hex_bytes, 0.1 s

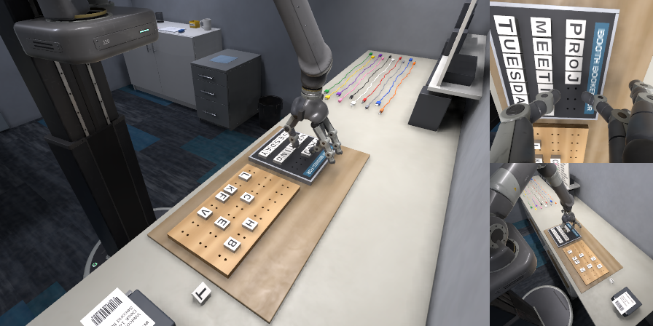R 193 513 771, 1 100 0, 81 -1 -59, 38, tips 0 -32 176, 30 107 170, 0 29 178, -30 107 170. Camera 1373, -1 60 80, 100 2 0

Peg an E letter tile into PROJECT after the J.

6A77E37C6800800800C168008008008008187EF80080080080084E7CB
